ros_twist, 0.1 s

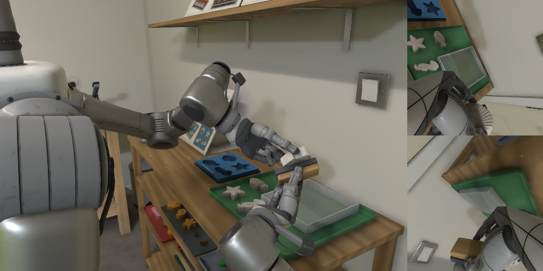R 537 -174 189, 76 26 60, 50 34 -79, 19, tips 15 28 134, 16 77 135, 7 49 68, -11 46 61. L 545 -148 229, 39 -88 -28, -54 -46 70, 31, tips 13 -18 134, 16 -82 135, 7 -49 67, -11 -46 60. Base. Camera 55 -554 480, 51 80 -31, 83 -55 -4

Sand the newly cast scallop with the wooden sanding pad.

right_twist: {linear: {x: 0.000, y: 0.000, z: 0.000}, angular: {x: 0.00, y: 0.00, z: 0.00}}
right_gripper: {position: 0.004}
right_thumb: {thumb_x: 0.000, thumb_y: 0.000, thumb_z: 0.000}
right_index: {index_x: 0.000, index_y: 0.000, index_z: 0.000}
right_middle: {middle_x: 0.000, middle_y: 0.000, middle_z: 0.000}
right_ring: {ring_x: 0.000, ring_y: 0.000, ring_z: 0.000}
left_twist: {linear: {x: 0.103, y: -0.078, z: 0.036}, angular: {x: 0.00, y: 0.00, z: 0.00}}
left_gripper: {position: 0.016}
left_thumb: {thumb_x: 0.000, thumb_y: 0.000, thumb_z: 0.000}
left_index: {index_x: 0.000, index_y: 0.000, index_z: 0.000}
left_middle: {middle_x: 0.000, middle_y: 0.000, middle_z: 0.000}
left_ring: {ring_x: 0.000, ring_y: 0.000, ring_z: 0.000}
cmd_vel: {linear: {x: 0.000, y: 0.000}, angular: {z: 0.00}}
